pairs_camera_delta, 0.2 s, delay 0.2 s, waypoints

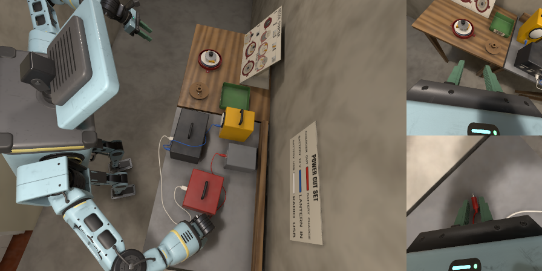R -82 489 968, -40 67 63, -78 -61 15, 22. L -268 -500 1065, 63 25 74, 7 93 -37, 45. Base. Camera 1912, 11 -37 -92

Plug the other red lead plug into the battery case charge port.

R: position x=-1 y=+5 z=+13 rotation rx=-0.5 ry=+0.3 rz=+0.2 | L: position x=+0 y=+1 z=+0 rotation rx=+0.1 ry=-0.1 rz=+0.1 | base forward=+0 left=-1 turn_left=+0.0
